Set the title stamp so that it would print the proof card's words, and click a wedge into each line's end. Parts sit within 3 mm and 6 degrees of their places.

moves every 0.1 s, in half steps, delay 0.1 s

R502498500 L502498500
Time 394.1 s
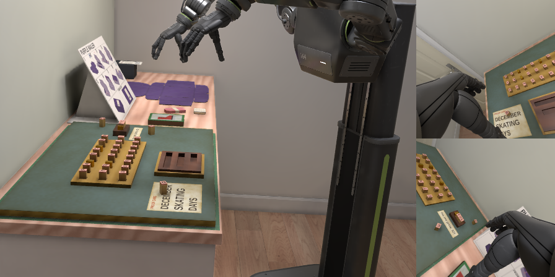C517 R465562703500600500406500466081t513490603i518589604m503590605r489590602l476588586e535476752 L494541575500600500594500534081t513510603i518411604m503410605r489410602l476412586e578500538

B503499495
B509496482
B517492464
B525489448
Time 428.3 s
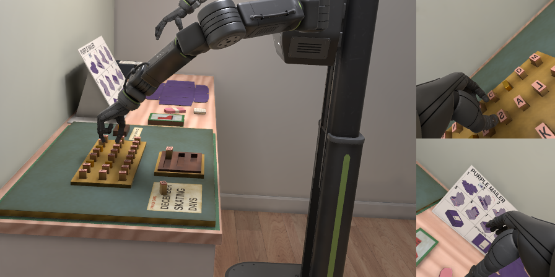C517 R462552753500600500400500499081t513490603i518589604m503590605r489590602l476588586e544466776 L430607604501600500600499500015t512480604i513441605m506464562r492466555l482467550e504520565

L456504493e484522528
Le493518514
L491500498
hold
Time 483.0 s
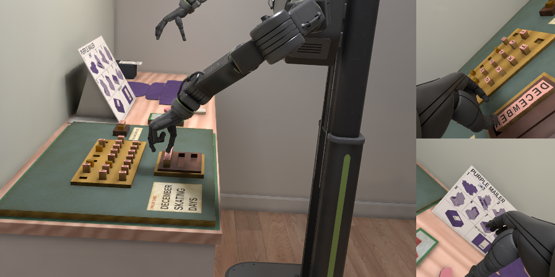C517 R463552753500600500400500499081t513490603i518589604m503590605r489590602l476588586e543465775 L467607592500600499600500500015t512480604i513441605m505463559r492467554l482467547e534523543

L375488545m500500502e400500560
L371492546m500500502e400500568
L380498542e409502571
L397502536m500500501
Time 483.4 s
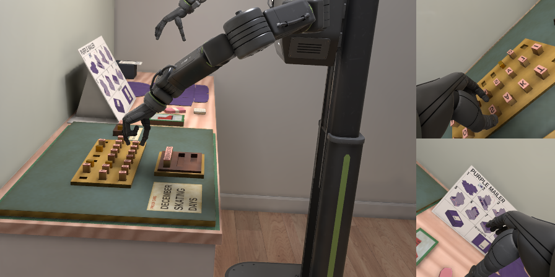C517 R462552753500600500400500499081t513490603i518589604m503590605r489590602l476588586e543465775 L448605599501600500600499499015t512480604i513441605m505463561r492466556l482467550e520523551

L424510527500500502500m500500501
L451516519
L475514509
hold
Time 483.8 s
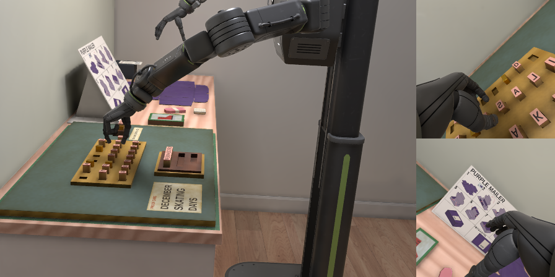C517 R462552753500600500400500499081t513490603i518589604m503590605r489590602l476588586e544465775 L436607603501600500600499499015t512480604i513441605m505463562r492466556l482467550e509524560

hold
hold
hold
L501514506
L501526512
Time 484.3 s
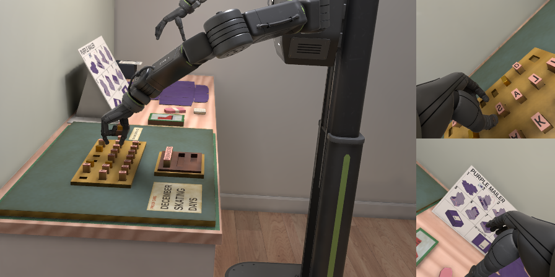C517 R462552753500600500400500499081t513490603i518589604m503590605r489590602l476588586e544465775 L435608603500600500600500499015t512480604i513441605m505463562r492466556l482467550e508525562

L499536515
L501538512t501498500i500503500
L502530508t500495500i500505500
L503520503i500505500
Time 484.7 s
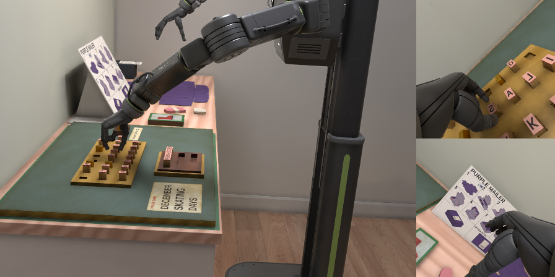C517 R462552753500600500400500499081t513490603i518589604m503590605r489590602l476588586e544465775 L435613605500600500600500499013t513479604i513443605m505463562r492466556l482467550e507528564

L502510502t500496500i500505500
Lt500496500i500505500
Lt500498500i500502500
Lt501496499i501505498
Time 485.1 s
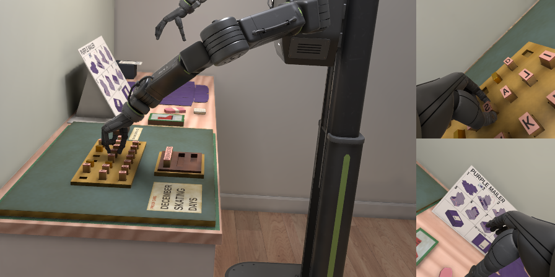C517 R462552753500600500400500499081t513490603i518589604m503590605r489590602l476588586e544465775 L435615606500600500600500499007t512475605i513447606m505463562r492466556l482467550e507530565

L502498500t501492498i502509497m500500498r500500498l500499498
L502492500t501488496i502512496m500500497l501500498
L502480500r500500497l501500498
L504464499t501488496i501512496m500500497l500500498
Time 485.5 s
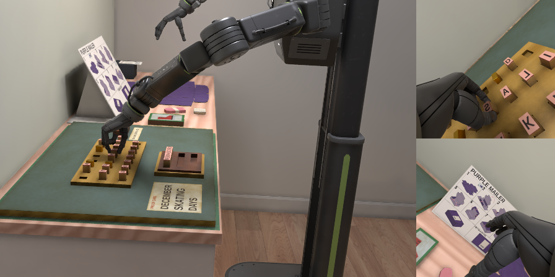C517 R462552753500600500400500499081t513490603i518589604m503590605r489590602l476588586e544465775 L435615606500600500600500499006t513474604i514448605m505463560r492466554l483467548e507530565

L508446500r500500498l500500498e503468487
L516434501m500500497r500500498l500500498e510460479
L540438504e518462472
L565450509m500500497r500500498l500499498e531472463
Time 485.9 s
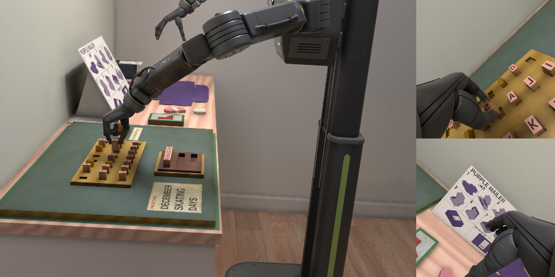C517 R462552753500600500400500499081t513490603i518589604m503590605r489590602l476588586e544465775 L436607606500600500600500499006t513474604i513448605m505463557r492467551l482467546e508525562

L595468512e542484456
L614480517m500500498r500500498e548492455
L629490517
L633496519m500499498r500499498l500499499
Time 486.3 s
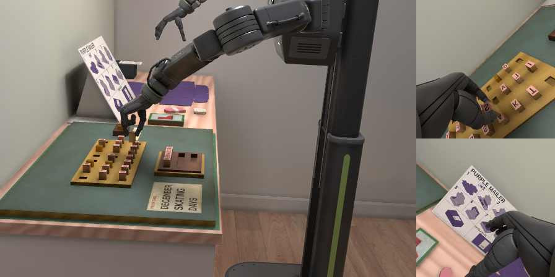C517 R462552753500600500400500499081t513490603i518589604m503590605r489590602l476588586e544465775 L449602608500600499600500499006t513474604i513448605m506463554r492467549l482466544e514522556

L635498520
L633500521
L625502518e542512475
L608506516r499499499e531512483
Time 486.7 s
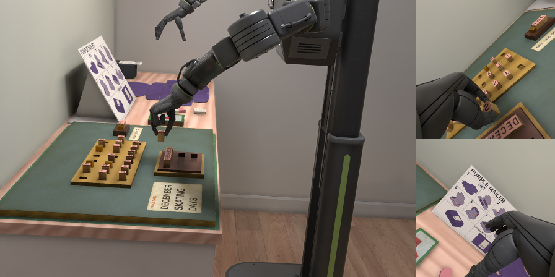C517 R462552753500600500400500499081t513490603i518589604m503590605r489590602l476588586e543465775 L470601611499600499600501499006t513474604i513448605m506462553r492466548l482465543e522524550

L580510511
L553516507
L529528504
L515538503
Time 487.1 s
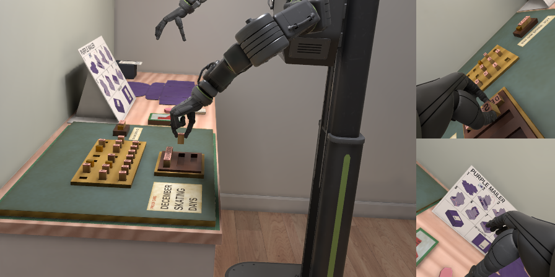C517 R462552753500600500400500499081t513490603i518589604m503590605r489590602l476588586e543465775 L482603612500600500600500499006t513474604i513448605m506462553r491465547l482465543e527525547

L506540501
L504534499
L502522500
hold
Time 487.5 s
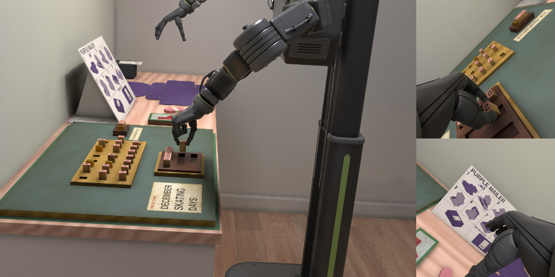C517 R462552753500600500400500499081t513490603i518589604m503590605r489590602l476588586e543465775 L483609612500600500600500499006t513474604i513448605m506462553r491465547l482465543e526528548

L502504500
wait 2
L502500500
L501502504502498500500
L501506506
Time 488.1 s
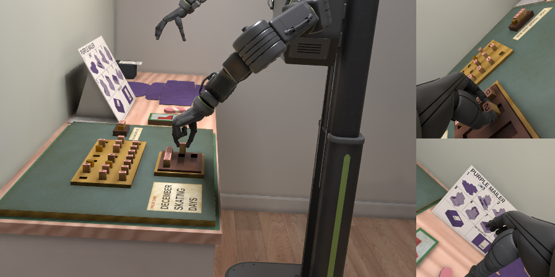C517 R462552753500600500400500499081t513490603i518589604m503590605r489590602l476588586e543465775 L483610612500600500600500499006t513474604i513448605m506462553r491465547l482465543e526529549

L499510506
L497512505
L497512505
L500514502500500502500
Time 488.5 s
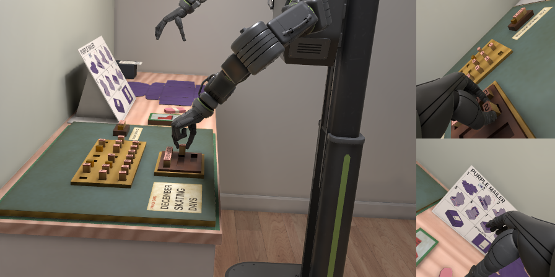C517 R462552753500600500400500499081t513490603i518589604m503590605r489590602l476588586e543465775 L482611613500600501600500500006t513474604i513448605m506462553r491465547l482465543e525530549

L503516503
L503516503
L503514503
hold
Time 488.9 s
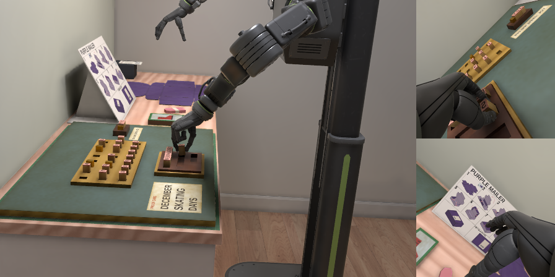C517 R462552753500600500400500499081t513490603i518589604m503590605r489590602l476588586e543465775 L482614614500600501600500500006t512474604i513448605m506462553r491465547l482465543e524532550

hold
hold
L503500497
L503498493
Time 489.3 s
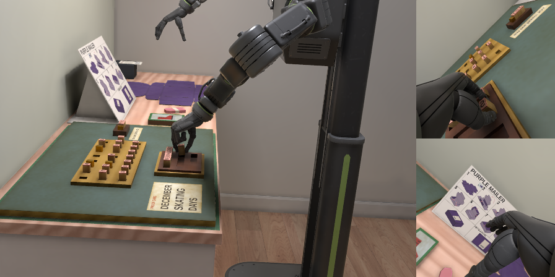C517 R462552753500600500400500499081t513490603i518589604m503590605r489590602l476588586e543465775 L482614614500600501600500500006t512474604i513448605m506462553r491465547l482465543e524532551

L504496489
L504494489
L504494491
hold
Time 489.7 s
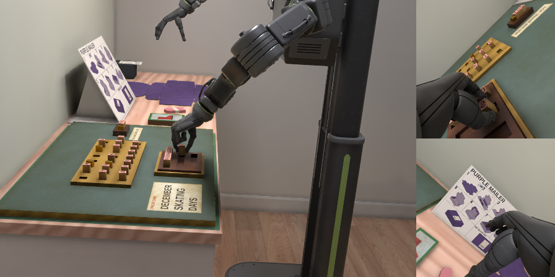C517 R462552753500600500400500499081t513490603i518589604m503590605r489590602l476588586e543465775 L482614613500600501600500500006t512474604i513448605m506462553r491465547l482465543e525532550

hold
hold
hold
L502488500e496488499
L502478500
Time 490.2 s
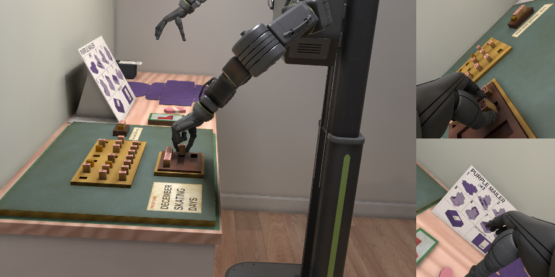C517 R462552753500600500400500499081t513490603i518589604m503590605r489590602l476588586e543465775 L483613613500600501600500500006t512474604i513448605m506462553r491465547l482465543e525531549

L494468499
L483466497
L452472494
L419482493
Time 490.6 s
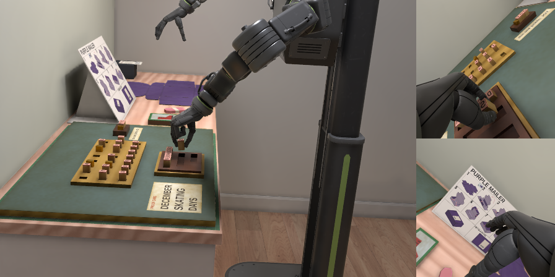C517 R462552753500600500400500499081t513490603i518589604m503590605r489590602l476588586e543465775 L481609612500600501600500500006t512474604i513448605m506462553r491465547l482465543e525529549

L394490490
L387494489e455486528
L408498491500500502500e461490527
L438504495e472496520
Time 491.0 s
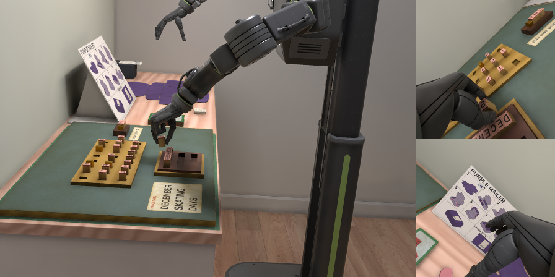C517 R462552753500600500400500499081t513490603i518589604m503590605r489590602l476588586e543465775 L466608611500600501600500500006t512474604i513448605m506462553r491465547l482465543e521527551

L467524497e479510519
L487542499e485524517
L498554498e487528517
L500552500
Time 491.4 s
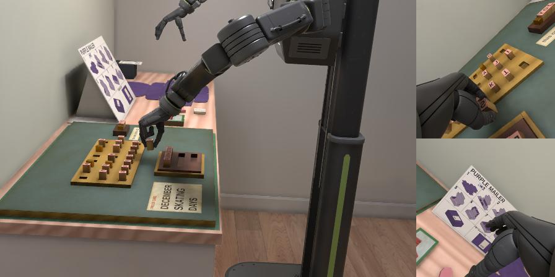C517 R462552753500600500400500499081t513490603i518589604m503590605r489590602l476588586e543465775 L460612611499600501600501500006t512474604i513448605m506462553r491465547l482465543e517527554

L502536500
hold
hold
hold
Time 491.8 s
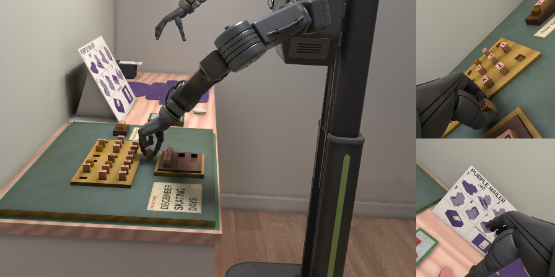C517 R462552753500600500400500499081t513490603i518589604m503590605r489590602l476588586e544465775 L459617611499600501600501500006t512474604i513448605m506462553r491465547l482465543e516531556

L502500500
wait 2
L502502500
L502504500
L502508500
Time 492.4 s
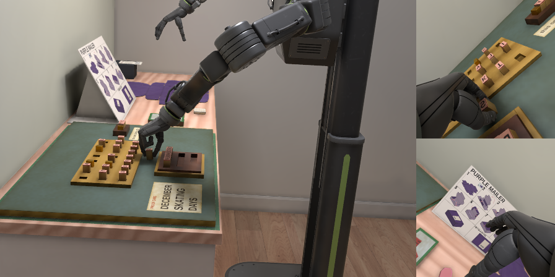C517 R462552753500600500400500499081t513490603i518589604m503590605r489590602l476588586e543465775 L459618611499600501600501500006t512474604i513448605m506462553r491465547l482465543e516531556

L502508500
hold
L502498500
hold
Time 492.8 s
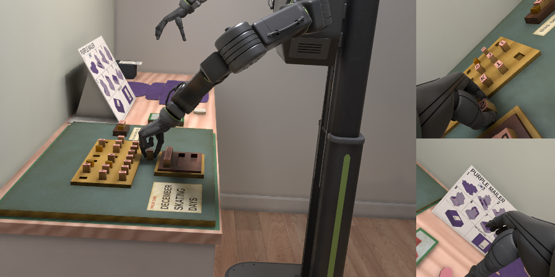C517 R463552753500600500400500499081t513490603i518589604m503590605r489590602l476588586e543465775 L460618611499600501600501500006t512474604i513449605m506462552r491465547l482465543e516532557

hold
hold
hold
hold
L502500500t501494498i501506498r500499500
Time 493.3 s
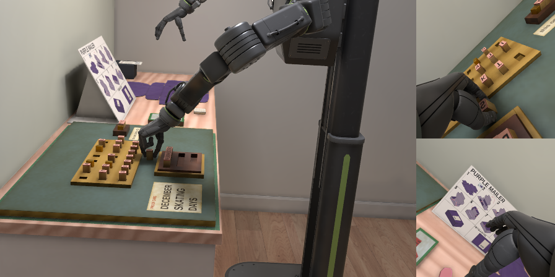C517 R462552753500600500400500499081t513490603i518589604m503590605r489590602l476588586e543465775 L459618611499600501600501500006t512474604i513449605m506462552r491465547l482465543e516531556

Lt500499500i500501500r500500499
Lt500501500i500499500r500501500
Lt500501500i500498500r500501500
Lt500501500
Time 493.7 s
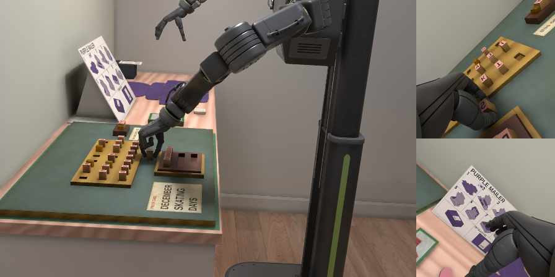C517 R462552753500600500400500499081t513490603i518589604m503590605r489590602l476588586e543465775 L459618611499600501600501500009t512476604i513447605m506462552r491465547l482465543e516532556

Lt500501500i500499500r500499500
hold
L502496500i500499500m500500501r500500501l500500501
L502486500i500498500m500500502r500502503l500501503
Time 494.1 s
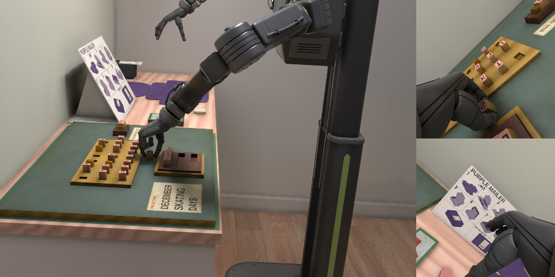C517 R462552753500600500400500499081t513490603i518589604m503590605r489590602l476588586e543465775 L459618611499600501600501500010t512477604i513446605m506462553r491465547l482465543e516532557

L502476500t501502500i500497500m500500504r500501505l500501502
L502464498t501503500i500496500m500501507l501502504
L501456496m500502505r500500502l500500503
L502448489t500502500m500500502r500500502
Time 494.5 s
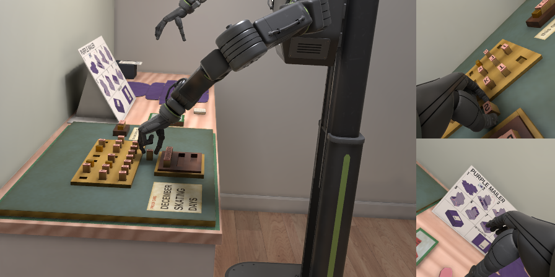C517 R462552753500600500400500499081t513490603i518589604m503590605r489590602l476588586e544465775 L459615610499600501600501500014t513479604i513442605m506463558r492466552l482467547e516530556

L501448485m500500502l500500501
L501464485m500500503r500500502l500500501
L502488489r500500502
L503502493500500498500
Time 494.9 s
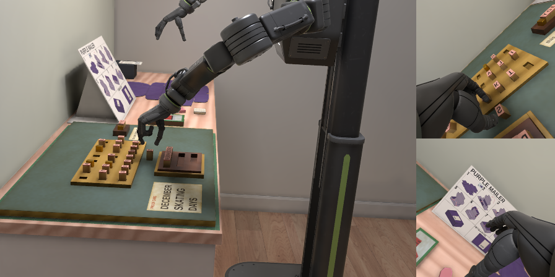C517 R462552753500600500400500499081t513490603i518589604m503590605r489590602l476588586e543465775 L459608608499600501600501500015t513480604i513441605m506464561r492466554l482466549e518526553

hold
Ll501501501
hold
hold
L504510507500502500500
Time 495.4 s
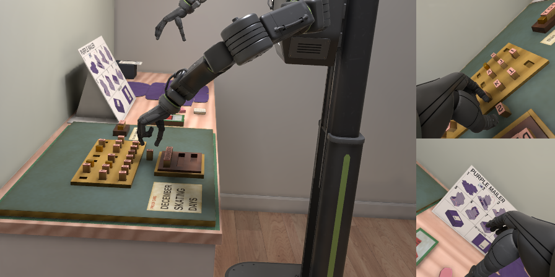C517 R462552753500600500400500499081t513490603i518589604m503590605r489590602l476588586e543465775 L459609608500600501600500500015t513480604i513441605m506464562r492466555l482467550e519526553

L503524516500504500500
L504534518e481516518
L503536514t500498500i500502500
L501530506t500496500i500505500
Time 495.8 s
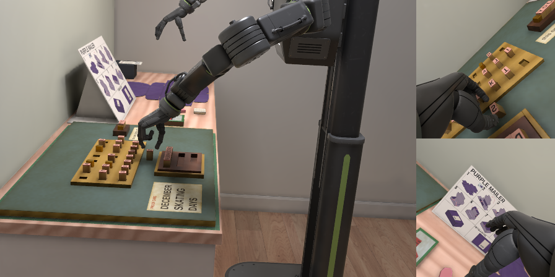C517 R462552753500600500400500499081t513490603i518589604m503590605r489590602l476588586e543465775 L460612610500600501600500499015t513480604i513441605m506464562r492466555l482467550e517528554

L503520503
L502512500t500496500i500505500
L502504500500502502500t500497500i500505500
Lt500497500i500505500
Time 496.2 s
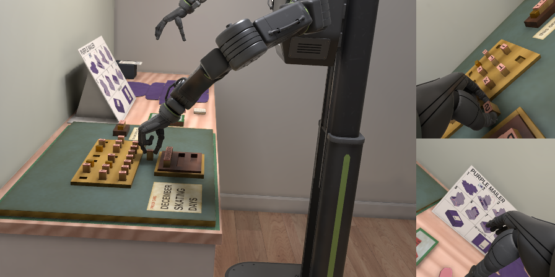C517 R462552753500600500400500499081t513490603i518589604m503590605r489590602l476588586e544465775 L460616610500600501600500499008t513476604i513446605m506464562r492466555l482467550e516530556

Lt500499500i500502499
L502498500t500494499i501506498m500500499r500500499l500500499
L502492500t501490497i502510497m500500497r500500497l500500498
L502480500t501488496i502510496
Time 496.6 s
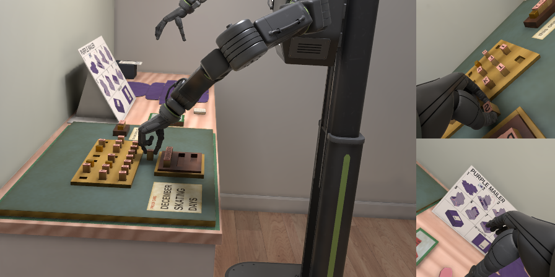C517 R462552753500600500400500499081t513490603i518589604m503590605r489590602l476588586e544465775 L460616610499600501600501498007t513475605i513448605m506463562r492466555l482467549e516530555

L504464499t501487496i502512496m500500497l501500498
L510446500m500500497r500500498l501499498
L521434502500498500500t501488497r500500498
L552438505m500500497r500500498l500500498e527472474
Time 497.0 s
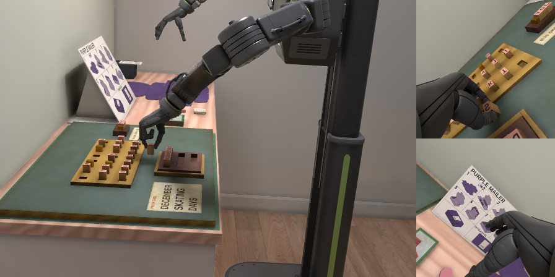C517 R462552753500600500400500499081t513490603i518589604m503590605r489590602l476588586e544465775 L460610610499600501600501498006t513474604i513449605m506463558r492466552l483467547e517528554

L583450507e538480469
L608470508500498500500m500500497r500500498l500500498e545494470
L615484510500496500500e542504475
L596500508e531510483
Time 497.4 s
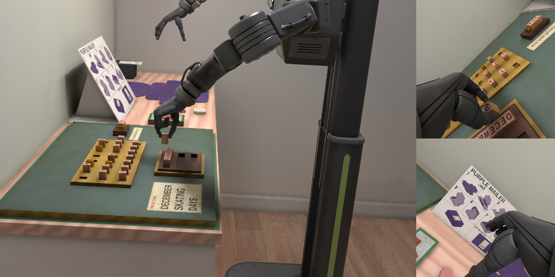C517 R462552753500600500400500499081t513490603i518589604m503590605r489590602l476588586e543465775 L472603611499600500600501499006t513474604i513449605m506463555r492467550l482467545e523524549

L567510506m500499499r500499499l500499499
L537526502
L517538503
L508540500
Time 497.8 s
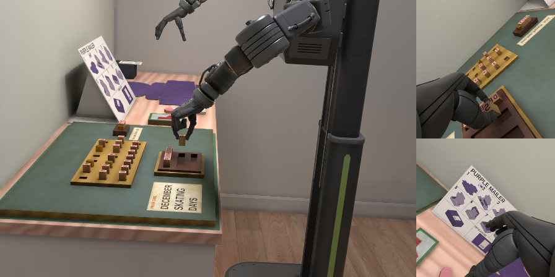C517 R462552753500600500400500499081t513490603i518589604m503590605r489590602l476588586e543465775 L482605612499600500600501500006t513474604i513449605m506462553r492466548l482466544e527526547

L504534499t502488496r500499499l500499499
L504522499
hold
hold
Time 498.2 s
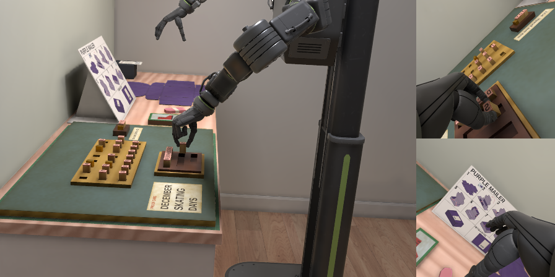C517 R462552753500600500400500499081t513490603i518589604m503590605r489590602l476588586e543465775 L483610612499600501600501500006t513474604i513449605m506462553r492465547l482465543e526529548

Lr499499499
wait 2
L500500502
L499502506498498500500
L495506507498496500500
